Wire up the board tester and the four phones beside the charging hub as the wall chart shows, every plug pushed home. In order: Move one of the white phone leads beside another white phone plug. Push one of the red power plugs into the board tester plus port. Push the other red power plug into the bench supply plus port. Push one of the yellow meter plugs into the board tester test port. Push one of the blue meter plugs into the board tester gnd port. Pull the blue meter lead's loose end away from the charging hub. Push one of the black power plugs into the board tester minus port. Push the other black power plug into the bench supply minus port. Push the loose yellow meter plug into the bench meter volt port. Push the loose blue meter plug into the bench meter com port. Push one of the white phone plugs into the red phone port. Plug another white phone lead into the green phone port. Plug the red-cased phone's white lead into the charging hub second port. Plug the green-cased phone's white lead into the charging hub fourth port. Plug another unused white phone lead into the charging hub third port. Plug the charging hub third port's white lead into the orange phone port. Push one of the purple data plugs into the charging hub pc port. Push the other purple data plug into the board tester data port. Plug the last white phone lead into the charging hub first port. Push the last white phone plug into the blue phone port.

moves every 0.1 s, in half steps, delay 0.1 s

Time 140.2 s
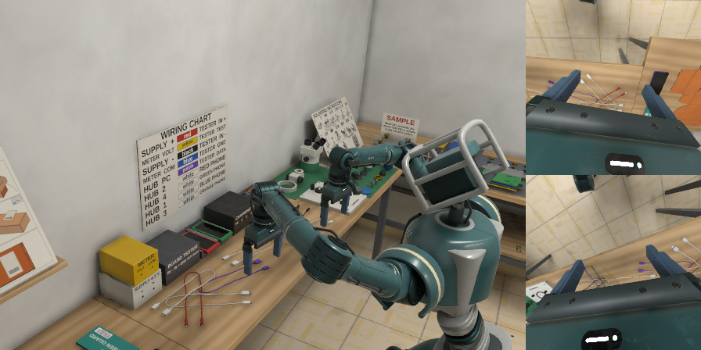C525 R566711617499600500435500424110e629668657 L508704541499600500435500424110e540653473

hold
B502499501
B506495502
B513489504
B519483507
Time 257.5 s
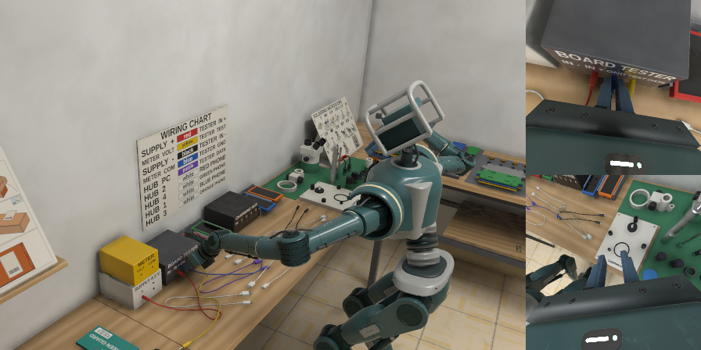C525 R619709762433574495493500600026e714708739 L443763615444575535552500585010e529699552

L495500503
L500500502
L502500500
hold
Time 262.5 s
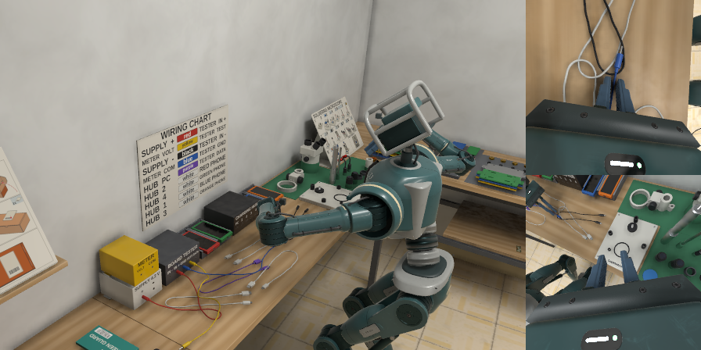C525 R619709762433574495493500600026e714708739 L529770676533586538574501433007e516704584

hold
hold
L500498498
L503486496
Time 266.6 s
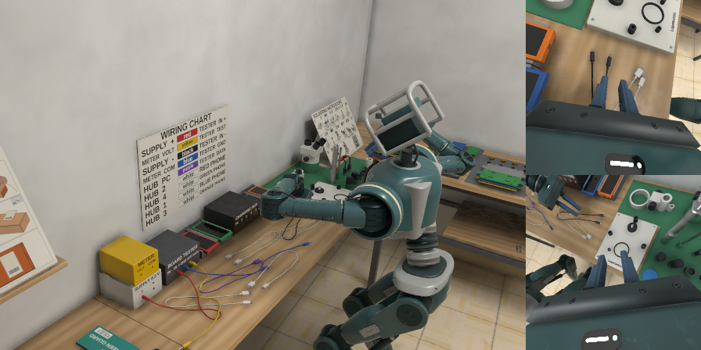C525 R619709762433574495493500600026e714708739 L551754724531574559589499454020e517701618

L503524529
L500512512
L499506504
L500502502
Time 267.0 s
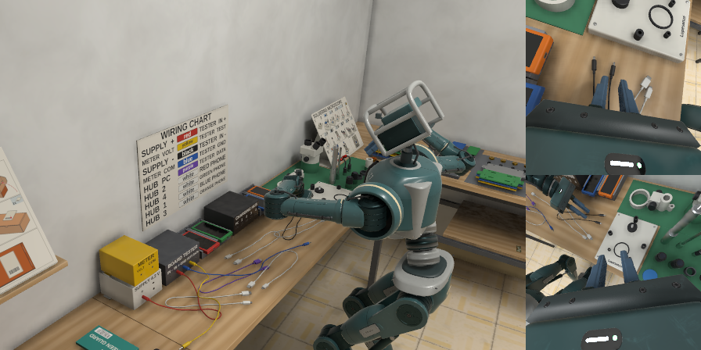C525 R619710762433574495493500600026e714708739 L551759730531574560589499455020e519705625

hold
hold
L505506507
L509516518
L515528529500502502500
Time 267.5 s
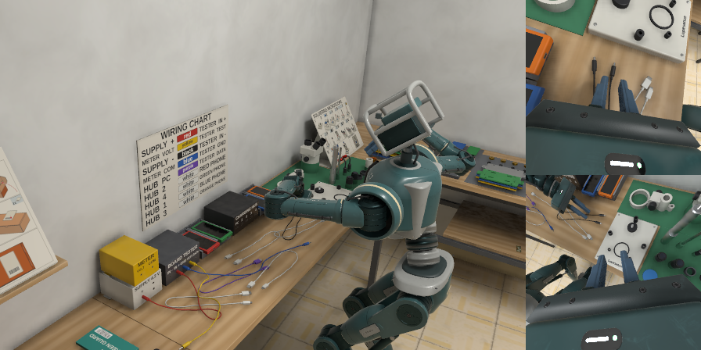C525 R619709762433574495493500600026e714708739 L552759730531574560589499455020e520705626

L518532536
L515532529
L509528518
L504526509
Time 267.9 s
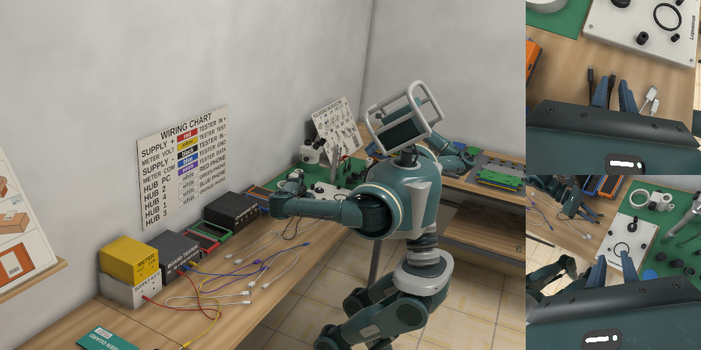C525 R619710762433574495493500600026e714708739 L555766737531575559589500454020e524709633

L503522507
hold
hold
hold
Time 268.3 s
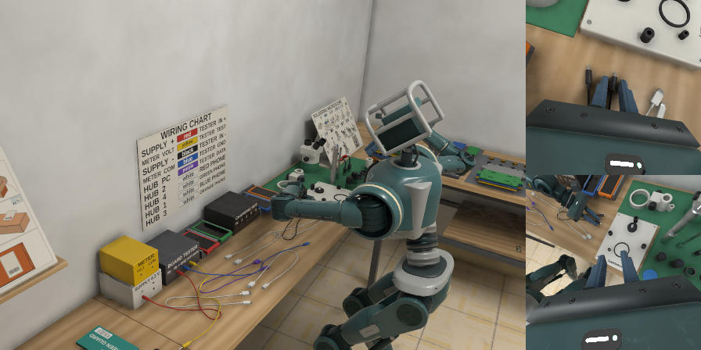C525 R619709762433574495493500600026e714708739 L556770739530575559589500454020e525712635

L500504500500500500480
hold
hold
hold
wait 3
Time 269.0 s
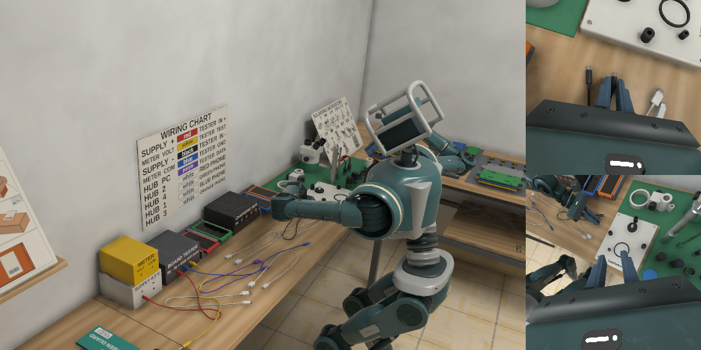C525 R619709762433574495493500600026e714708739 L555770739531574559589500454010e525712635

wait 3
L502498500
L500490500
L499476494
L496464487500498500500
L494458479500496500500
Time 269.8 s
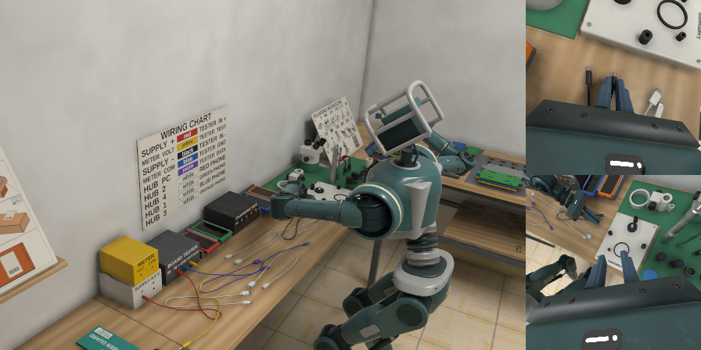C525 R619710762433574495493500600026e714708739 L556767738531575559589500454009e524710634

L493454472500494500500
L492448468500494500500
L492442466500496498500
L489432461500494498500
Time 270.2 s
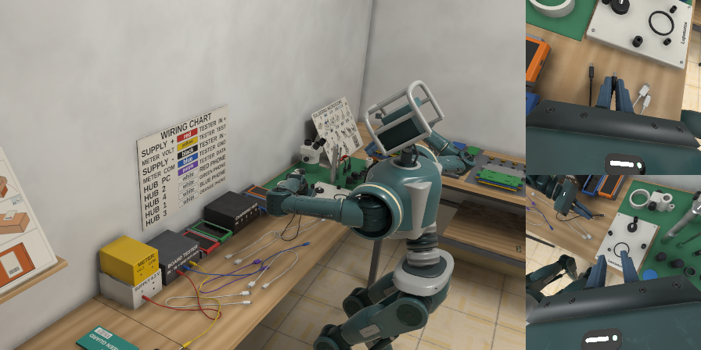C525 R619710762433574495493500600026e714708739 L554757732528574561591501458009e520703628

L486422455502490498500e479446449
L483414446502488500500e481442438
L482414440502488498500e484444428
L481412436502488498500
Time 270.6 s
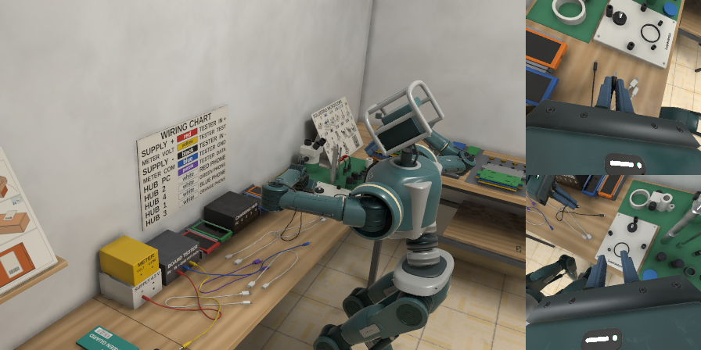C525 R619709762433574495493500600026e714708739 L552741722524573564593501464009e516692617

L481410436502488498500
L479408437504488499500
L476408441504486499500
L475404447507484497500
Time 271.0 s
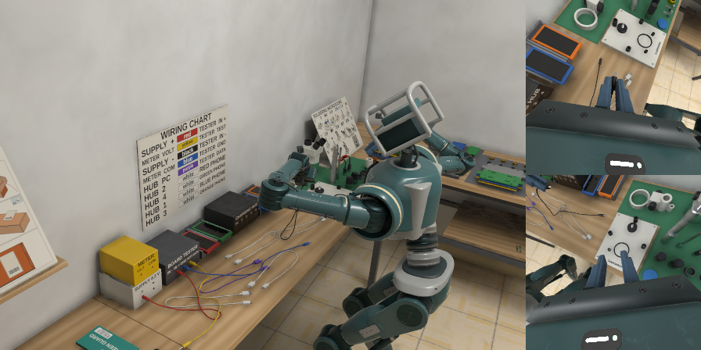C525 R619709762433574495493500600026e714709740 L547719707518571569597501474009e515680596

L476402453511486498500
L476400461513486498500e513470439
L477398467514486499500e515470450
L478398478514486499500e515472460
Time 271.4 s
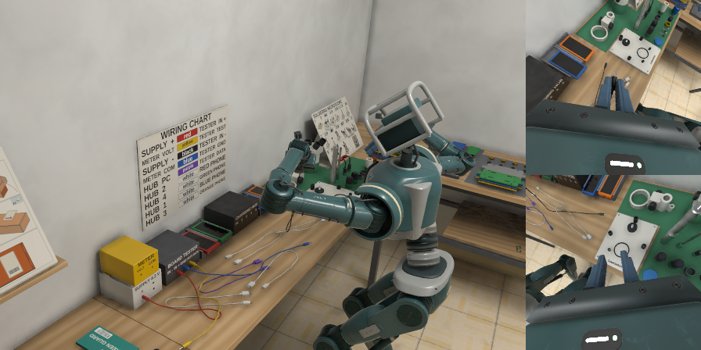C525 R619709762433574495493500600026e714708739 L543700698512565575599501484009e517675585

L477396484514486499500
L477390492516488499500
L476386498520488500500
L477386504522486500500
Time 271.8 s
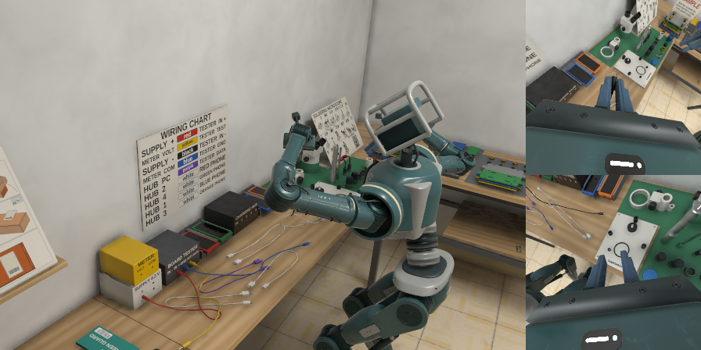C525 R619710762433574495493500600026e714708739 L538677693504556583600501494009e520670579

L478386510524486500500
L481388517524488500500e512466510
L480394519524490500500e512466514
L483408517520490502500
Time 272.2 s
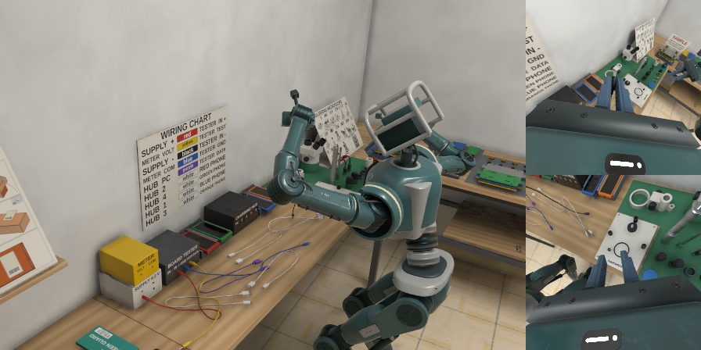C525 R619710762433574495493500600026e714708739 L534652695496541591600501504009e523664580

L485422516518490501500
L487432514516492501500
L490438510512494500500
L490448508510494500500
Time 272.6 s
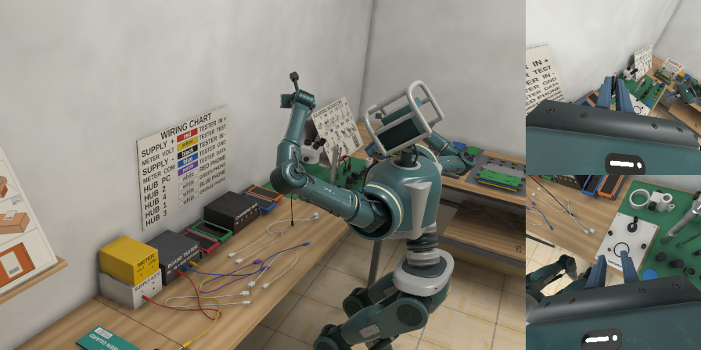C525 R619710762433574495493500600026e714708739 L530634698490529595599501510009e524658583

L490452508510494500500
L495466507508496499500
L497478504506498501500
L498490502
